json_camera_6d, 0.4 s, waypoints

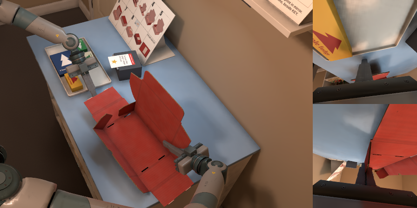R 43 154 1262, -61 -31 73, -77 45 -45, 3. L -275 -35 1441, 34 89 31, 85 -43 29, 0. Base. Camera 1900, 8 -62 -78
{"right": {"position": [0.043, 0.154, 1.262], "rotation": [0.194, 0.838, 0.510, -0.771, 0.451, -0.450], "gripper": 0.003}, "left": {"position": [-0.275, -0.035, 1.441], "rotation": [-0.391, -0.161, 0.906, 0.854, -0.431, 0.292], "gripper": 0.000}, "base": [0.000, 0.000, 0.000]}

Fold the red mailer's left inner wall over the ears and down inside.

{"right": {"position": [0.037, 0.162, 1.278], "rotation": [0.256, 0.862, 0.437, -0.772, 0.454, -0.444], "gripper": 0.000}, "left": {"position": [-0.250, -0.040, 1.394], "rotation": [-0.392, -0.162, 0.906, 0.854, -0.431, 0.292], "gripper": 0.000}, "base": [0.000, 0.000, 0.000]}
